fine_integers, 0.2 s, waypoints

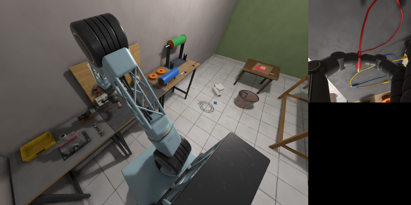R 703 21 99, 19 -17 -97, 97 -9 21, 4, tips 0 -15 158, 30 98 176, 0 12 159, -30 95 177. Base. Camera 1 155 830, 52 -41 -75, -62 -78 0
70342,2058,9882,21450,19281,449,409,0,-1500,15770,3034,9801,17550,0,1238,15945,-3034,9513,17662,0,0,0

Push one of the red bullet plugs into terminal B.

71935,375,9794,18941,21241,1686,0,0,196,14781,3034,9792,17557,0,-1768,13535,-3034,9503,17668,-28,0,1
